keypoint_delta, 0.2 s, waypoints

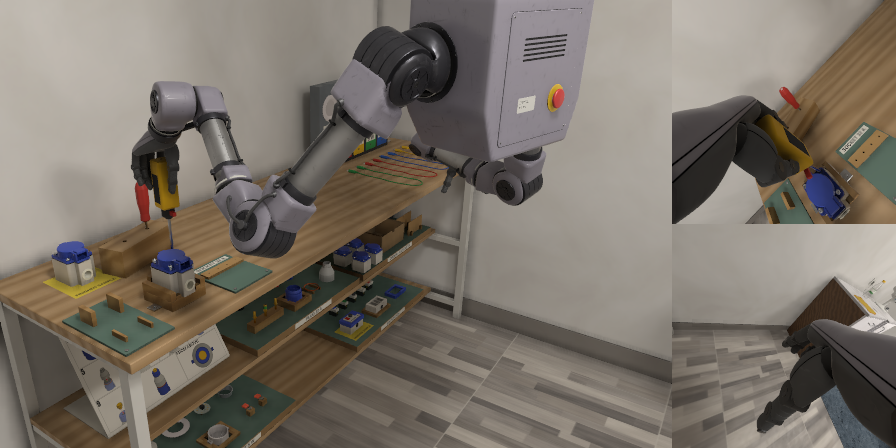R 381 583 1664, -1 100 5, 98 0 19, 96, tips 15 -12 123, 26 105 124, 5 106 125, -16 106 122, -40 102 103. L -364 421 1213, 1 100 -1, 65 -2 -76, 35, tips 16 -23 124, 23 -73 125, 5 -73 125, -13 -67 121, -32 -66 109. Base. Camera 1455, 0 39 92, 100 -1 0

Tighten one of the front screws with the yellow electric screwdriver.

R501500500 L501507499492500511511499489t506449473i497532488m500519494r501507498l500500500 B500500500
